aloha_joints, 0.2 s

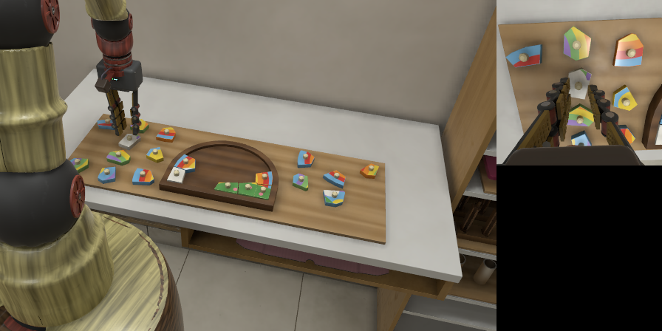R joints -26 18 36 93 0 33 14, 515 238 64, 0 0 -100, 22 -98 0, 27. Torso joints 249. Base. Camera -235 -397 792, 69 28 -67, 42 -91 5
[-0.457, 0.321, 0.631, 1.615, -0.005, 0.574, 0.239, 0.20, 0.249, 0.000, 0.000, 0.000]

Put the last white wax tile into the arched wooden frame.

[-0.457, 0.351, 0.643, 1.601, -0.006, 0.548, 0.249, 0.00, 0.249, 0.000, 0.000, 0.000]
